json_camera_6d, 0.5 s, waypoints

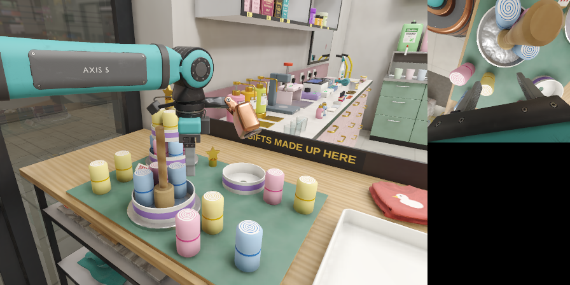R -55 49 635, -1 93 37, -6 -37 93, 76. Camera 446, 1 -93 -36
{"arm": {"position": [-0.055, 0.049, 0.635], "rotation": [-0.998, 0.012, -0.061, -0.061, -0.370, 0.927], "gripper": 0.076}}

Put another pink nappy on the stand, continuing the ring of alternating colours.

{"arm": {"position": [-0.055, 0.120, 0.534], "rotation": [-0.967, -0.102, 0.234, 0.255, -0.346, 0.903], "gripper": 0.076}}
